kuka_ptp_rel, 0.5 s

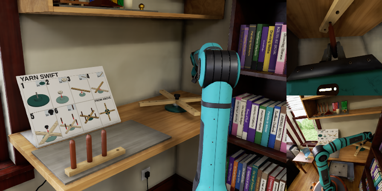R joints 50 2 96 -20 42 30, 513 -618 144, 24 -64 -74, 94 35 0, 17. Camera -299 657 481, 69 -67 -28, -69 -72 2

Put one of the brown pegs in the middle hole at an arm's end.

PTP_REL {A1 0.02, A2 0.06, A3 1.06, A4 -0.42, A5 -1.06, A6 0.55}
GRIP(1.0)
